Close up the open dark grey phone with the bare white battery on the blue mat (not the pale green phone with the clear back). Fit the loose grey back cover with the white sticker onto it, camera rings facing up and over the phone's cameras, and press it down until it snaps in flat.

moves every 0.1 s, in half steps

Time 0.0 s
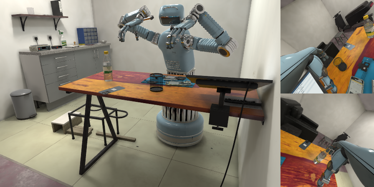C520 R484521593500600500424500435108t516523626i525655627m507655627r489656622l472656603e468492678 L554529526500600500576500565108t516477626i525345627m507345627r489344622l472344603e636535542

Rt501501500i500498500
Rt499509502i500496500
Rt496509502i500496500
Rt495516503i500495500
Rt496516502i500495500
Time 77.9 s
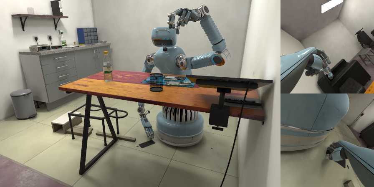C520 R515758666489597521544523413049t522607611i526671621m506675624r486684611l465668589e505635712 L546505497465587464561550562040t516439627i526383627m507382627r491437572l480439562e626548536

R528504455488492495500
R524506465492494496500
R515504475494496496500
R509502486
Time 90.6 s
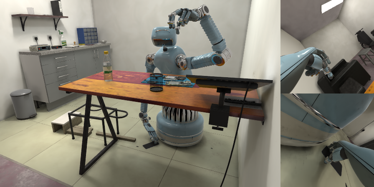C520 R521765650479598499560512421071t518590622i527680615m506674626r486684611l465667591e514645695 L546505497465587464561550562040t516439627i526383627m507382627r491437572l480439562e626548536

R504494498t500499500m499498501
R506496494500500500500t500498501m499499500
R510500490498500498500t500498501m500500498
R515504487496500496500
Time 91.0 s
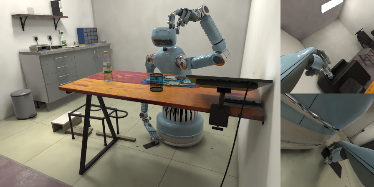C520 R523764649480598498560511421072t518588623i527680615m505673626r486684611l465667591e515644696 L546505497465587464561550562040t516439627i526383627m507382627r491437572l480439562e626548536

R513504487496500496500t500501500
R513502489496500498500
R508502494m500501500
R506502496498500500500
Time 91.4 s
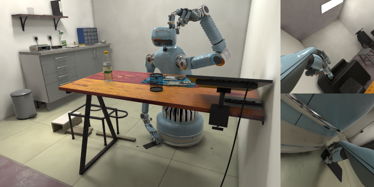C520 R525765646481598496560508420072t518589623i527680615m506674625r486684611l465667591e516646692 L546505497465587464561550562040t516439627i526383627m507382627r491437572l480439562e626548536

Rt500501500
hold
Rt500502499
hold
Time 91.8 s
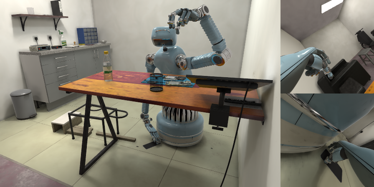C520 R525765646481598495560508420071t518590622i527680615m506674625r486684611l465667591e517646691 L546505497465587464561550562040t516439627i526383627m507382627r491437572l480439562e626548536

R498500504
R496502506t500499501
R498504504
R500506500
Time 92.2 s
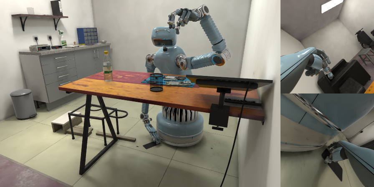C520 R525766647481598495560507420071t518590623i527680615m506674625r486684611l465667591e517646690 L546505497465587464561550562040t516439627i526383627m507382627r491437572l480439562e626548536

hold
R500504500
hold
R500502500t500501500
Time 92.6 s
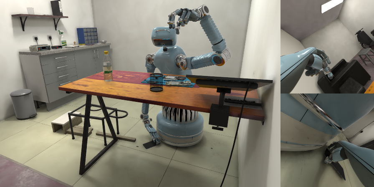C520 R525767647481598495560507420071t518590623i527680615m506675625r486684611l465667591e517647687 L546505497465587464561550562040t516439627i526383627m507382627r491437572l480439562e626548536

R500502500m501499500
R500504500m501498500
Rm502498499
hold
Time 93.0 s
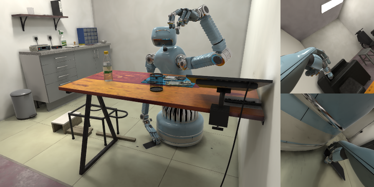C520 R525767647482598495560507420070t518591622i527680615m506674624r486684611l465667591e517647685 L546505497465587464561550562040t516439627i526383627m507382627r491437572l480439562e626548536

hold
R500502500m500499502
Rm500498503
Rm499497504
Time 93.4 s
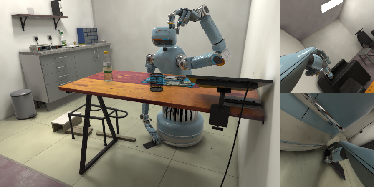C520 R525767647482598494560507420070t518591622i527680615m507673625r486684611l465667591e517647684 L546505497465587464561550562040t516439627i526383627m507382627r491437572l480439562e626548536

Rm498497504
Rm498498503
Rm498499502
R498502500m498501500
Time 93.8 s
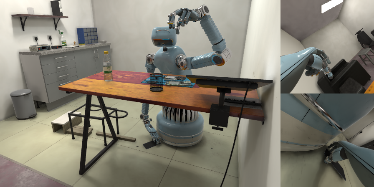C520 R525767647482598494560506420070t518591622i527680615m505673626r486684611l465667591e517647685 L546505497465587464561550562040t516439627i526383627m507382627r491437572l480439562e626548536

R498500500m499502498
R498498500m500502496
Rm502503496
R500496500m502501497
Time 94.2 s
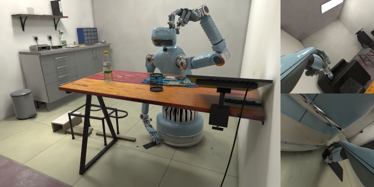C520 R525766647482598495560507420071t518591622i527680615m506676623r486684611l465667591e517647688 L546505497465587464561550562040t516439627i526383627m507382627r491437572l480439562e626548536

Rm501499501
R500496500
hold
Rm500499501
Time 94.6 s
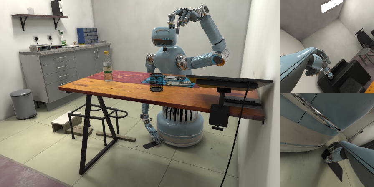C520 R525766647481598495560508420070t518591622i527680615m506675624r486684611l465667591e517646690 L546505497465587464561550562040t516439627i526383627m507382627r491437572l480439562e626548536

hold
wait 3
R502500498
R502502498
R500504500
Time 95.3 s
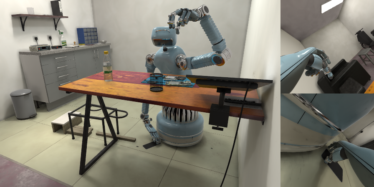C520 R525766647481598495560508420070t518591622i527680615m506674624r486684611l465667591e517646690 L546505497465587464561550562040t516439627i526383627m507382627r491437572l480439562e626548536

R500504500
hold
R498502500
R498504500
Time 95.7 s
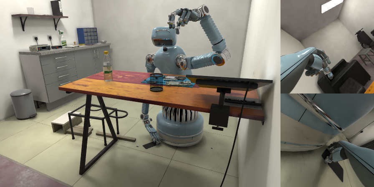C520 R525766647481598495560507420070t518591622i527680615m506674624r486684611l465667591e517647687 L546505497465587464561550562040t516439627i526383627m507382627r491437572l480439562e626548536

hold
R502502500
Rm500500501
R500504500
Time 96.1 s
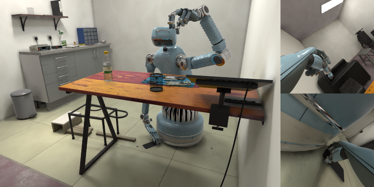C520 R525767647482598495560507420070t518591622i527680615m506674624r486684611l465667591e517647685 L546505497465587464561550562040t516439627i526383627m507382627r491437572l480439562e626548536

hold
Rm500501502
hold
hold
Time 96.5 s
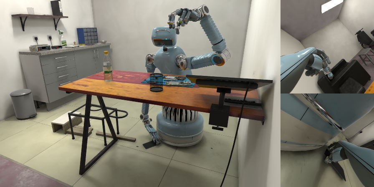C520 R525767647482598494560506420070t518591622i527680615m506674626r486684611l465667591e517647684 L546505497465587464561550562040t516439627i526383627m507382627r491437572l480439562e626548536

Rm500500499
Rm501500498
Rm501502496
hold
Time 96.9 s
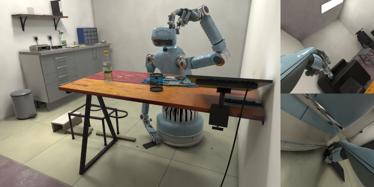C520 R525767647482598495560507420070t518591622i527680615m506674624r486684611l465667591e517647684 L546505497465587464561550562040t516439627i526383627m507382627r491437572l480439562e626548536

R502502498
Rm500499501
Rm500498503
Rm499497503
Rm499496505
